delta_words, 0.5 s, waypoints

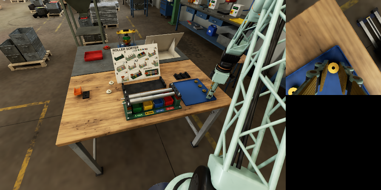R 533 707 710, 0 100 0, -44 0 -90, 29. Base. Head -15 45. Camera 738, 0 71 71, 100 0 0

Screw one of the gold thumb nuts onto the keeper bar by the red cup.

R left 13 up 28 near 4 ccw 3 close 8 E500500
